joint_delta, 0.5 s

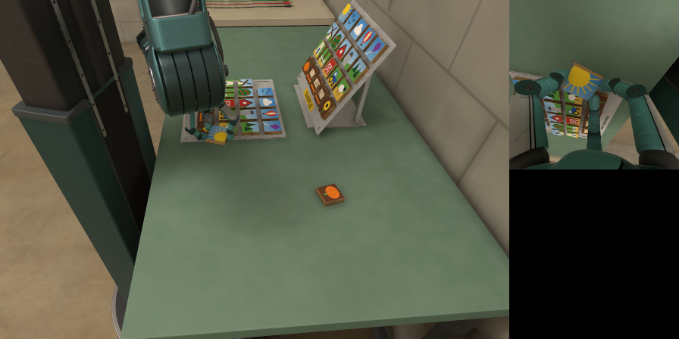R joints -124 -34 120 -37 -105 -54, 100 110 887, 2 14 -99, -100 5 -1, 41, tips 0 -52 154, 15 9 151, -16 9 152. Torso joints 835. Base. Camera 338 -499 1378, -14 71 -69, 98 21 1

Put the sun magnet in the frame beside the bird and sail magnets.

R721575489581445714485t500508499i499499500m500499500
